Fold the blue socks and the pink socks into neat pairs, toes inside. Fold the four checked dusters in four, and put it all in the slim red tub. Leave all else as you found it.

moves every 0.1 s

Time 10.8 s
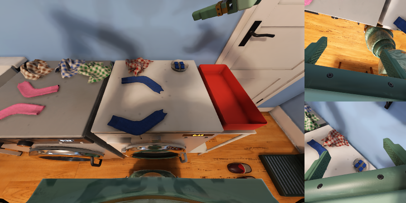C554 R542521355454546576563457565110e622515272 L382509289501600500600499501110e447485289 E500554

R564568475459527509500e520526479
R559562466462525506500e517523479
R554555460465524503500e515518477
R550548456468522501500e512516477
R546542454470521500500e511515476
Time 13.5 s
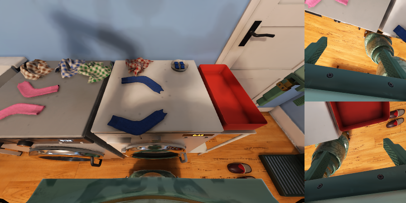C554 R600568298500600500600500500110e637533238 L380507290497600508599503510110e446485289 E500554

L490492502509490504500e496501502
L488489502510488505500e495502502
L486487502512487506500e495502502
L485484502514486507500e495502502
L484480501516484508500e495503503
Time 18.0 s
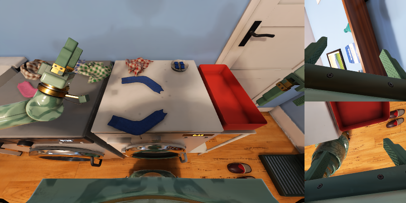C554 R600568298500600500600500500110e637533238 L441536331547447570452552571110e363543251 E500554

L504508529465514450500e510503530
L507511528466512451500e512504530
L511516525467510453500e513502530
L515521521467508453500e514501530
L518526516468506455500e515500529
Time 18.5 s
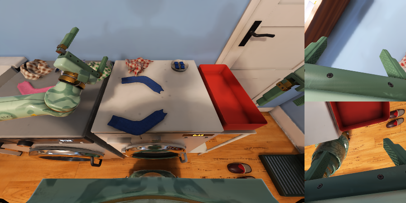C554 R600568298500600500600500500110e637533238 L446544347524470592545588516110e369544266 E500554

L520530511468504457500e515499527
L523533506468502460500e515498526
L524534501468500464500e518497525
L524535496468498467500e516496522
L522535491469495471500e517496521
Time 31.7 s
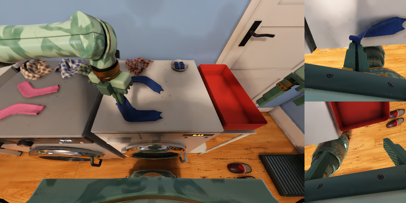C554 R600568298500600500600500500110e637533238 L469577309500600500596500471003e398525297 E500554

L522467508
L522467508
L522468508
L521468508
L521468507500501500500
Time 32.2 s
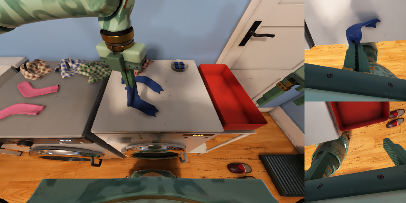C554 R600568298500600500600500500110e637533238 L481559313500600500596500472003e410512299 E500554

L522471507500506500500e524485503
L522476507500511500500e524491504
L522480507500514499500e524496505
L521481506501517499500
L521481505501518499500
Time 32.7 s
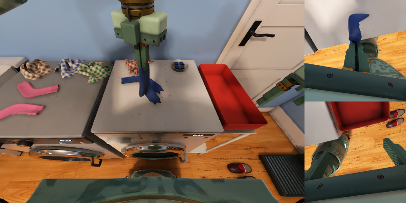C554 R600568298500600500600500500110e637533238 L491547317500600499590500456003e423506301 E500554

L522481505501518500500
L520484505500516500500
L516487504500514499500
L511490503501510499500
L507493501501507500500
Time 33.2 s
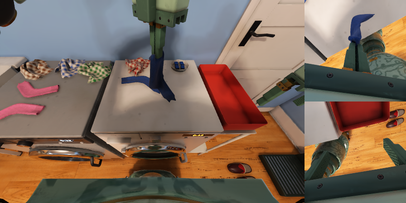C554 R600568298500600500600500500110e637533238 L502538320500600500572500431003e435504302 E500554

L504496500
L501499500500501500500
hold
hold
hold
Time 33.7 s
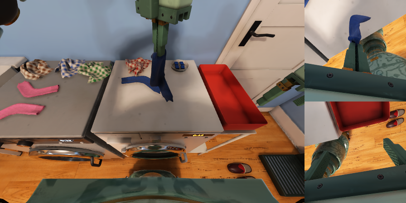C554 R600568298500600500600500500110e637533238 L503538320500600500570500429003e436503301 E500554

hold
hold
hold
hold
hold
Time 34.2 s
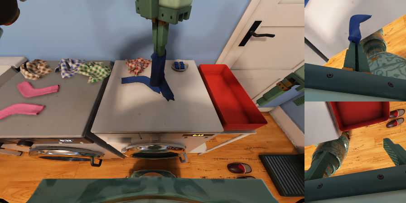C554 R600568298500600500600500500110e637533238 L503538320500600500570500429003e436503302 E500554

hold
hold
hold
hold
hold
hold
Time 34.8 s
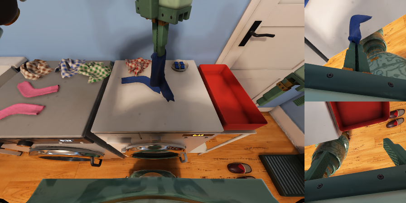C554 R600568298500600500600500500110e637533238 L503538320500600500570500429003e436503302 E500554

L503499500500505500500
L506500500500509500500
L508501500500513500500
L510500501500516499500
L511500501500518499500
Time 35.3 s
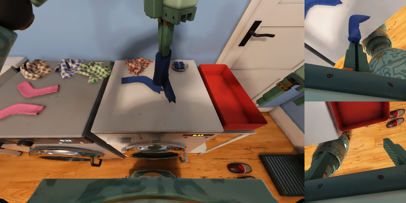C554 R600568298500600500600500500110e637533238 L507538321500600500553500416003e440505302 E500554

L511501501501518499500
L511501501501517500500
L511501501500518500500
L511501501500518500500
L511501501501518499500
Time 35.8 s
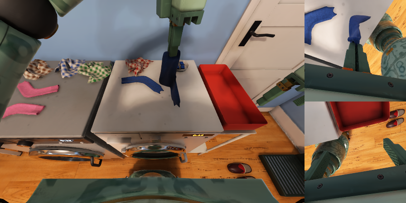C554 R600568298500600500600500500110e637533238 L512538321500600500526500404003e447509303 E500554

L511501501501517499500e511501499
L511501501500517500500e511498497
L511500500500518500500e513500498
L511501500500518499500e512502499
L511501501501518499500e511501498
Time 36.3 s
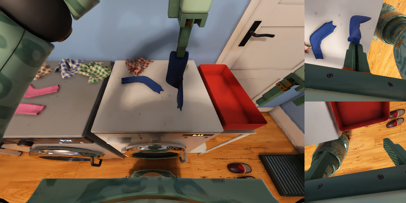C554 R600568298500600500600500500110e637533238 L518539322500600499494499400003e453510303 E500554

L511501501501518500500
L511500501501517500500
L511500501500517499500e511501497
L511501501500518499500e512500497
L511501501501518499500e514500497
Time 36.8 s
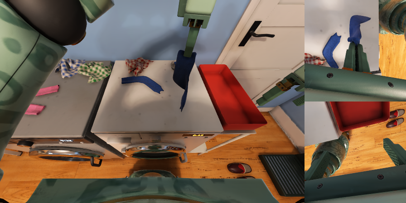C554 R600568298500600500600500500110e637533238 L525540323500600500459500409003e460510301 E500554

L511501501501518500500e513502496
L511501501500517500500e515503496
L511500501500518499500e513500495
L511501500501518499500e513500496
L511500501501517499500e513501495
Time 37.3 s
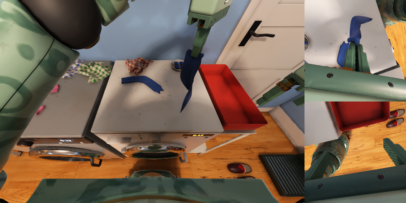C554 R600568298500600500600500500110e637533238 L531540324500600500432500427003e467511299 E500554

L511501501500518500500
L511501501500518500500
L511501501501517500500
L509500501501514499500e512497494
L508501498500513500500e506486490
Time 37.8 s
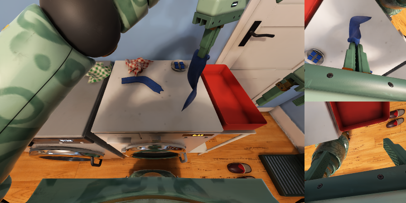C554 R600568298500600500600500500110e637533238 L536541325500600499413499450003e475512295 E500554

L506501498500511500500e503473486
L504499503501507498500e500473487
hold
L499498502
hold
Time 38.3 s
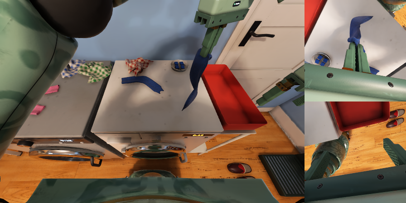C554 R600568298500600500600500500110e637533238 L538541325501600500410501457003e476503290 E500554

hold
hold
hold
hold
hold
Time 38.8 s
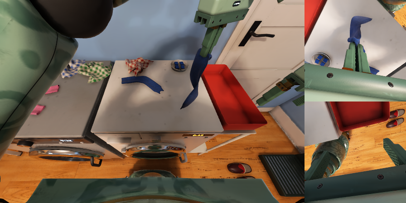C554 R600568298500600500600500500110e637533238 L537541325501600500410501457003e476503291 E500554

hold
hold
hold
hold
hold
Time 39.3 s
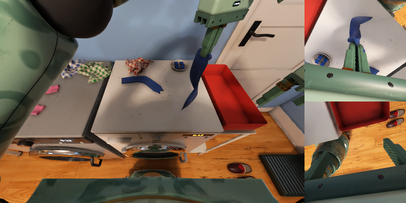C554 R600568298500600500600500500110e637533238 L537541325501600500410501457003e476503291 E500554

hold
hold
hold
hold
hold
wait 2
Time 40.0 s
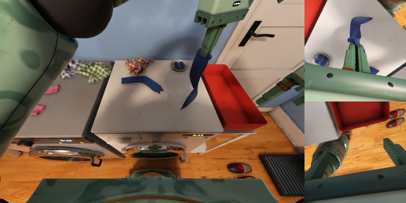C554 R600568298500600500600500500110e637533238 L537541325501600500410501457003e476503291 E500554

hold
hold
hold
L501506498
L502513496e497509508
L503519495e495515511
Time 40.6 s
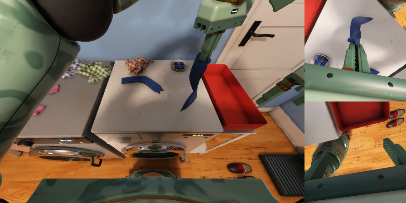C554 R600568298500600500600500500110e637533238 L538545324501600500409501457003e475505292 E500554

L503523494e494517512
L501524496
L496522498
L487516502500500500500
L478511506
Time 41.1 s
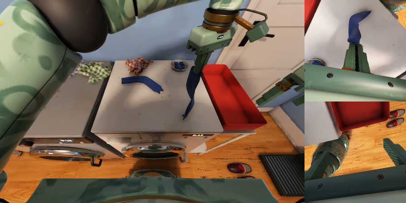C554 R600568298500600500600500500110e637533238 L535556324501600500410501457003e469512298 E500554

L474508509
L474508509
L475508508
L475509508
L475511507
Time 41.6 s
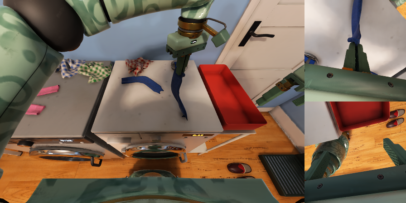C554 R600568298500600500600500500110e637533238 L522561329501600500410501457003e455514304 E500554

L476513506
L477515505
L478515505
L480513505
L483510504
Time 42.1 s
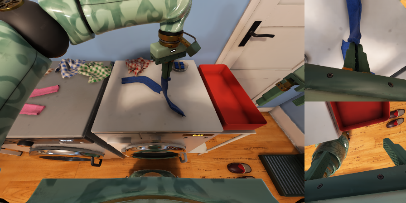C554 R600568298500600500600500500110e637533238 L511569332501600500410501457003e443520307 E500554

L487507502
L492505501
L496502501
hold
hold
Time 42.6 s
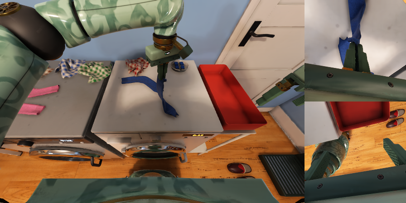C554 R600568298500600500600500500110e637533238 L507571333501600500410500457003e440521307 E500554

hold
hold
hold
L500499499
hold
hold
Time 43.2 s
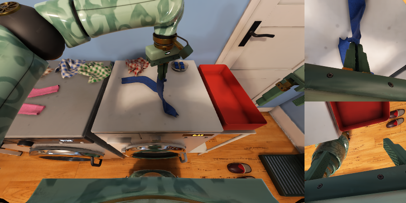C554 R600568298500600500600500500110e637533238 L508570333501600500410501457003e440521307 E500554

hold
hold
L495504499501501499500
L490508498502502497500
L485513497502504495500
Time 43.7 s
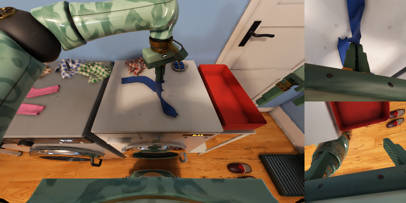C554 R600568298500600500600500500110e637533238 L505573332504600502409504459003e436523308 E500554

L482517496502505494500
L481519496503505493500
L481518496503505493500
L480518497503505494500
L480519497503505493500
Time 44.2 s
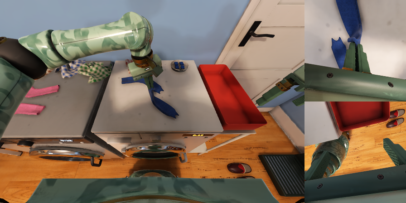C554 R600568298500600500600500500110e637533238 L495583330516599506407517469003e419534306 E500554

L480518495503503492500e465522489
L480517494503501491500
L479517494503500490500
L480517494503500490500
L480516493503500490500
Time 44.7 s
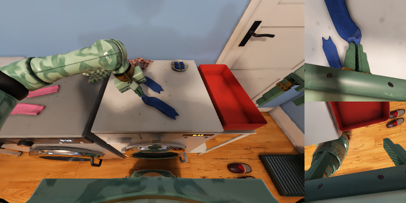C554 R600568298500600500600500500110e637533238 L484592327533594511410534472003e400547298 E500554

L479516493503500490500
L479517494503500489500
L479516494504500489500
L479515494504500489500
L478514494504500488500
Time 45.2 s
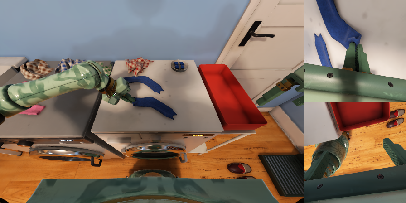C554 R600568298500600500600500500110e637533238 L474600324549586516418551474003e384558282 E500554

L480512495503500489500
L483509496503500491500
L488507497502500493500
L492505498502499495500
L496502499
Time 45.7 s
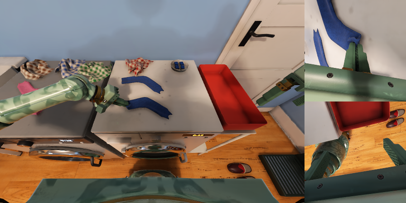C554 R600568298500600500600500500110e637533238 L466605322561577520427564477003e375561269 E500554

hold
hold
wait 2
L500500500500500500510
L500499500500501500509
hold
